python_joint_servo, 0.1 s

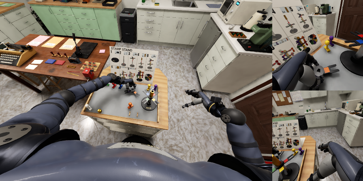R joints -23 37 14 130 50 -53 46, 425 -262 211, 21 63 -74, 95 -31 0, 96, tips 15 -12 123, 21 106 124, 4 106 125, -13 107 122, -28 104 102. L joints 44 33 -67 68 98 -38 -15, 554 99 47, -28 -43 -86, -84 54 0, 20, tips 15 -21 124, 15 -69 126, 7 -44 70, -10 -40 62, -21 -39 56. Torso joints 879. Base. Head 8 57. Camera 120 9 717, 54 8 -84, 14 -99 0
right.servo_j([-0.401, 0.652, 0.238, 2.272, 0.873, -0.933, 0.799])
right.gripper.move(0.096)
right.move_thumb(0.015, -0.012, 0.123)
right.move_index(0.021, 0.106, 0.124)
right.move_middle(0.004, 0.106, 0.125)
right.move_ring(-0.013, 0.107, 0.122)
right.move_little(-0.028, 0.104, 0.102)
left.servo_j([0.759, 0.582, -1.171, 1.188, 1.706, -0.665, -0.266])
left.gripper.move(0.020)
left.move_thumb(0.015, -0.021, 0.124)
left.move_index(0.015, -0.069, 0.126)
left.move_middle(0.007, -0.044, 0.070)
left.move_ring(-0.010, -0.040, 0.062)
left.move_little(-0.021, -0.039, 0.056)
torso.move(0.879)
base.move(0.000, 0.000, 0.000)
head.move(0.139, 0.998)

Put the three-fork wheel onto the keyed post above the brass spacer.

right.servo_j([-0.402, 0.653, 0.240, 2.273, 0.873, -0.933, 0.800])
left.servo_j([0.830, 0.684, -1.238, 1.387, 1.571, -0.613, 0.045])
left.gripper.move(0.005)
left.move_thumb(0.015, -0.031, 0.122)
left.move_index(0.016, -0.060, 0.124)
left.move_middle(0.007, -0.044, 0.067)
left.move_ring(-0.010, -0.040, 0.059)
left.move_little(-0.020, -0.040, 0.055)
